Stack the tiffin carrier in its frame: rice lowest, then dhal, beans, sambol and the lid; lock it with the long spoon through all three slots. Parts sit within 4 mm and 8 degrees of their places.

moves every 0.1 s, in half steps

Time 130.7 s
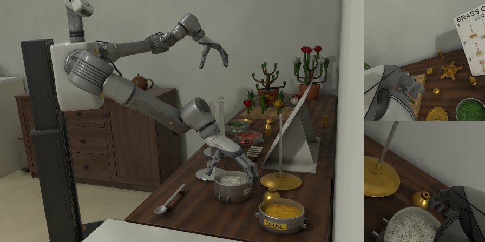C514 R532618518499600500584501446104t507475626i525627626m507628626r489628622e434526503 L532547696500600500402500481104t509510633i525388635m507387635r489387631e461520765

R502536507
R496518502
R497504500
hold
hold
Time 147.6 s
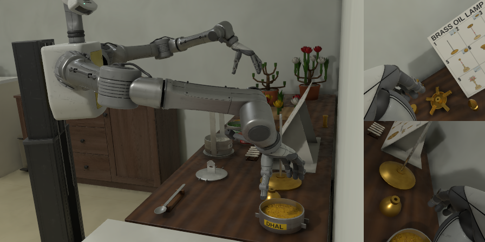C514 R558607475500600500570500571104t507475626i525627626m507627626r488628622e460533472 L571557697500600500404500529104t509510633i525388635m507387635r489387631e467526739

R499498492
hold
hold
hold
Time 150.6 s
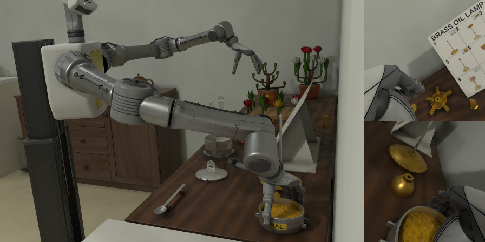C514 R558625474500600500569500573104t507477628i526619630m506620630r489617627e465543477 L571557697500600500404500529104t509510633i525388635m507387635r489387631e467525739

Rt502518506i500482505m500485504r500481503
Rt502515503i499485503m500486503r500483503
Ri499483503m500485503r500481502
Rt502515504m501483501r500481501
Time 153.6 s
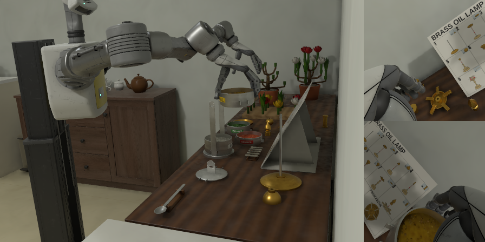C514 R542556558503600500600497500104t508482629i526607633m507610634r488607630e466508479 L571557697500600500404500529104t509510633i525388635m507387635r489387631e467525739

R479458596500526500500e576480576
R478472601500526500500e578480587
R478484605500528500500e579488598
R479498603500528500500e576496606
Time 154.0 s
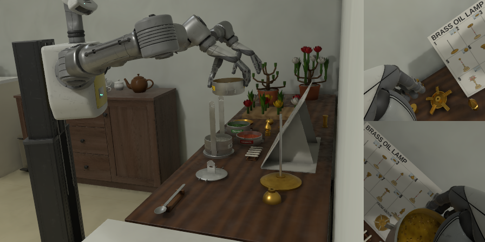C514 R538552580503600499598497479104t508482629i526607633m507610634r488607630e482504496 L571557697500600500404500529104t509510633i525388635m507387635r489387631e467525739

R477510602500528500500e570500614
R477518602500528500500e562502618
R477522602500526500500e548478624
R477522599500526500500e530446628
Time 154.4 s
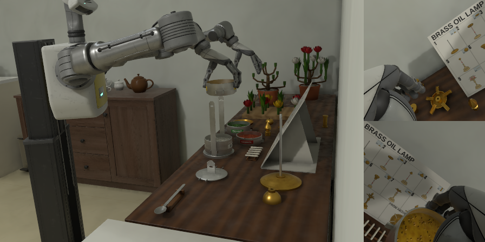C514 R534557602502600498591497459104t508482629i526607634m507610634r488607630e495502521 L571557697500600500404500529104t509510633i525388635m507387635r489387631e467525739

R477520595500526500500e516438631
R481514580500522500500e510464611
R485510561500518500500e506484586
R493504530e502490548
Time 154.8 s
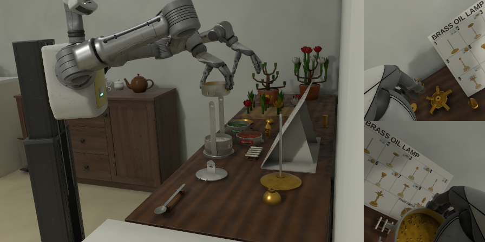C514 R530561619502600497583497445104t508482629i526607634m507610634r488607630e498493545 L571557697500600500404500529104t509510633i525388635m507387635r489387631e467525739

R496498505501502498500
hold
hold
hold
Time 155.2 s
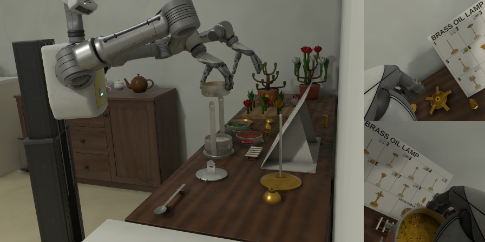C514 R530561618503600498583496445104t508482629i526607634m507610634r488607630e498492547 L571557697500600500404500529104t509510633i525388635m507387635r489387631e467525739

hold
R498498499
R498498496
hold
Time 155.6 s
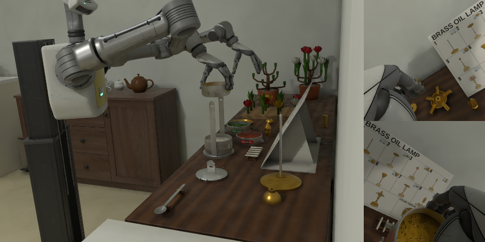C514 R530561619503600498583497445104t508482629i526607634m507610634r488607630e498492547 L571557697500600500404500529104t509510633i525388635m507387635r489387631e467525739

hold
hold
R498508496502500501500
R499520494
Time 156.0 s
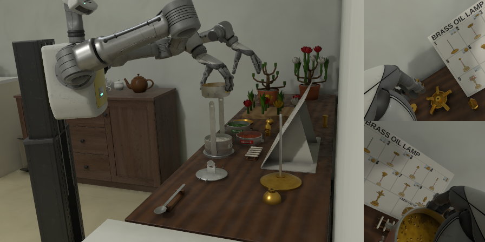C514 R530563618502600498583497445104t508482629i526607634m507610634r488607630e498492546 L571557697500600500404500529104t509510633i525388635m507387635r489387631e467525739

R499522494502500501500
R498520496
R497512498
hold
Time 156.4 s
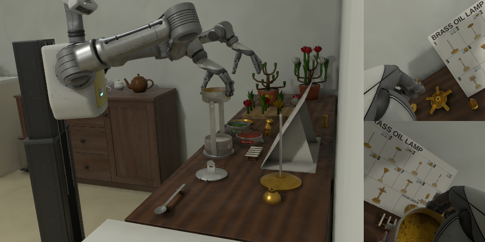C514 R531567618502600499583498445104t508482629i526607634m507610634r488607630e499496546 L571557697500600500404500529104t509510633i525388635m507387635r489387631e467525739

hold
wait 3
R498494496
hold
R498496496
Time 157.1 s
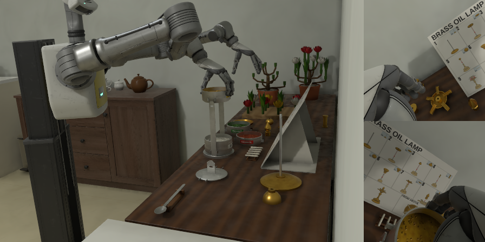C514 R531567618502600499583498445104t508482629i526607634m507610634r488607630e499495546 L571557697500600500404500529104t509510633i525388635m507387635r489387631e467525739

hold
hold
R497512498
R497530498
R497544498
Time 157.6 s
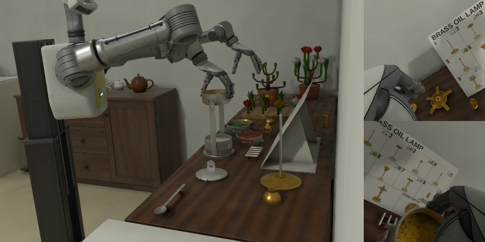C514 R531570618502600499583498445104t508482629i526607634m507610634r488607630e500498546 L571557697500600500404500529104t509510633i525388635m507387635r489387631e467525739

R498552499e508532509
R498558499e509536512
R497560498e510544507
R496562495e508544509
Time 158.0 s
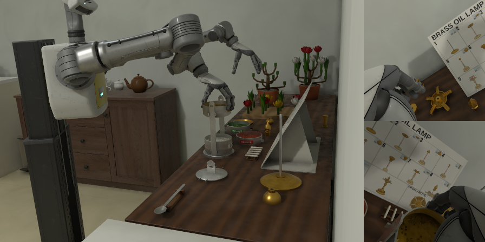C514 R531583618502600499583498445104t508482629i527607634m507610634r488607630e501506548 L571557697500600500404500529104t509510633i525388635m507387635r489387631e467525739

R497562498e507542510
R498562499e507548510
R498562496e506546509
R497556498
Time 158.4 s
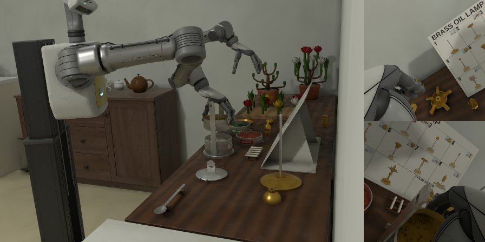C514 R531598618502600499583498445104t508482629i527607634m507610634r488607630e503515550 L571557697500600500404500529104t509510633i525388635m507387635r489387631e467525739

R497548498500498500500
R498534499
R497524498
R497512498
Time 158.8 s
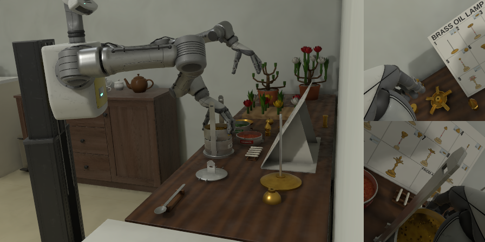C514 R531607618502600498584498445104t508482629i527606634m507610634r488607630e503521551 L571557697500600500404500529104t509510633i525388635m507387635r489387631e467525739

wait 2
R500498497t502511503i499490501m500487500r501488501
Rt500504501i500497500m500496500r500496501
Rt500499500i500501500m500501500r500501500
Rt500499499
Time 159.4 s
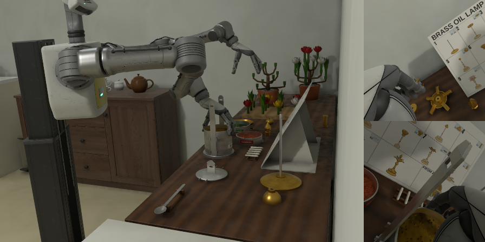C514 R531607618501600499584498445104t507480629i527609633m506612633r488609630e503522551 L571557697500600500404500529104t509510633i525388635m507387635r489387631e467525739

Rt500499499
Ri500500501m500501500r500501500
Rt500498498i500503500m500503500r500503500
Rt500496497i499506500m500507498r500507500
Rt499493497i499509498m500509496r501511497
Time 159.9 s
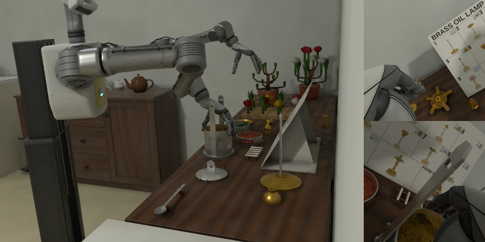C514 R531607618502600498584498445104t507478626i527612634m507615633r488613630e503522551 L571557697500600500404500529104t509510633i525388635m507387635r489387631e467525739

Rt499492498i499512495m500509495r501513494
Rt499494498i499509495r501509495
Rt500499499
hold
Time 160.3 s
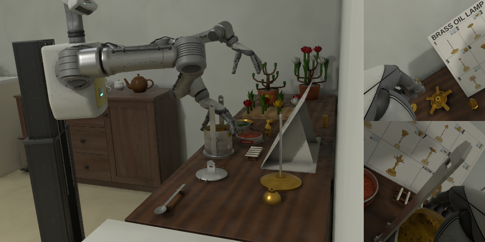C514 R531607618502600498584498445104t507473626i525624628m507624628r489625624e503522551 L571557697500600500404500529104t509510633i525388635m507387635r489387631e467525739

Rt500501500r500499500
Rt500501500
Rt500502500
Rt500503501
Rt500502500
Rt500502500
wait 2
Rt500499500
R497494498
R497472498
R498444499e498464496
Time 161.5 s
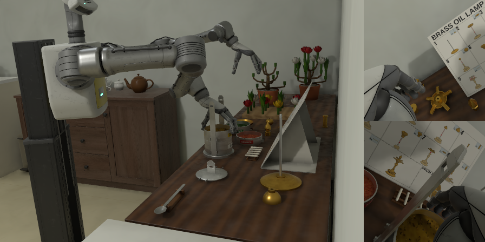C514 R531605618502600499584498445104t507478627i525624628m507624628r489624624e503520550 L571557697500600500404500529104t509510633i525388635m507387635r489387631e467525739

R497422500e496448492
R498410499e493440492
R497404498
R498402499
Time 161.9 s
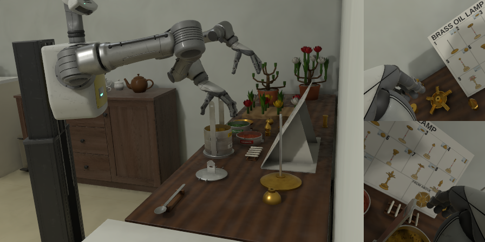C514 R531587618502600499584498445104t507478627i525624628m507624628r489624624e502507548 L571557697500600500404500529104t509510633i525388635m507387635r489387631e467525739

R498404499
R497408498
R497422498e487452498
R498442499
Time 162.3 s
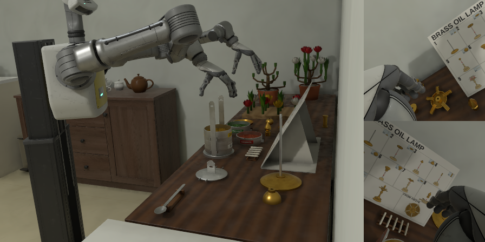C514 R530568618502600499584498445104t507478627i525624628m507624628r489624624e499496546 L571557697500600500404500529104t509510633i525388635m507387635r489387631e467525739

R498468499
hold
hold
hold
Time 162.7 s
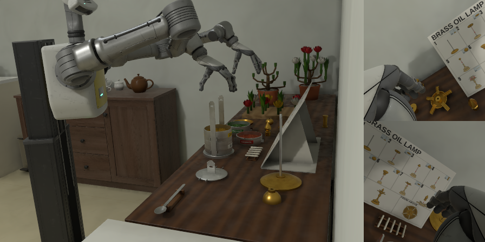C514 R531564618502600499584498445104t507478627i525624628m507624628r489624624e498493546 L571557697500600500404500529104t509510633i525388635m507387635r489387631e467525739

hold
hold
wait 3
B498500496
B494501484
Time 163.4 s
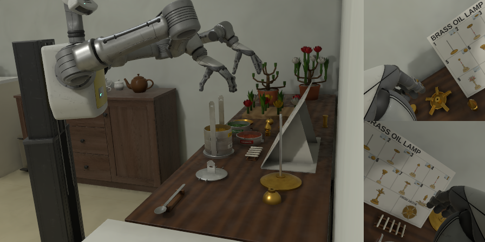C514 R530564617501600498583498445104t507478627i525624628m507624628r489624624e498493545 L572558696500600499405500530104t509510633i525388635m507387635r489387631e468525739

B487503469
B481505454
B477507443
B474507435
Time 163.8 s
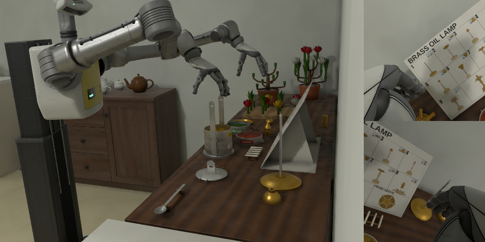C514 R520564596501600498574498433104t507478627i525624628m507624628r489624624e481493532 L573557668500600500410500544104t509510633i525388635m507387635r489387631e476525729

B472507431
B472508432
B475507438
B479506447
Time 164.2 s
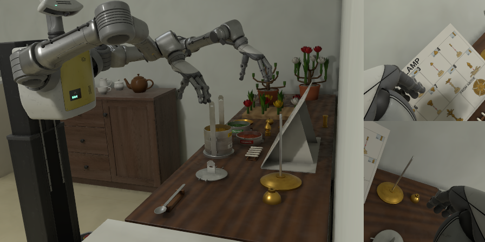C514 R503564572501600498559498420104t507478627i525624628m507624628r489624624e451493517 L569557632500600500420500560104t509510633i525388635m507387635r489387631e486525710

B484504460
B490502475
hold
hold
